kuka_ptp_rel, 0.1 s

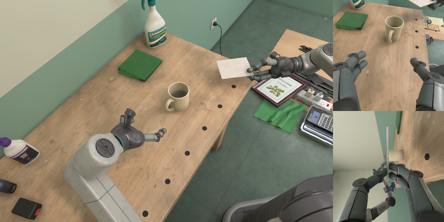R joints 37 12 -31 88 102 -59 110, 597 99 103, 3 100 -2, -1 -2 -100, 0, tips 0 -9 145, 12 8 146, -12 7 147. L joints -10 32 52 107 -97 92 -147, 430 511 135, 61 -44 -66, -59 -81 0, 98, tips 0 58 146, 12 -57 147, -12 -57 147. Torso joints 216. Camera 94 457 726, 54 -2 -84, -16 -99 -7

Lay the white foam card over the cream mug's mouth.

R: PTP_REL {A1 0.53, A2 -2.03, A3 -1.48, A4 -0.71, A5 -1.44, A6 1.52, A7 0.48}
L: GRIP(98.9)
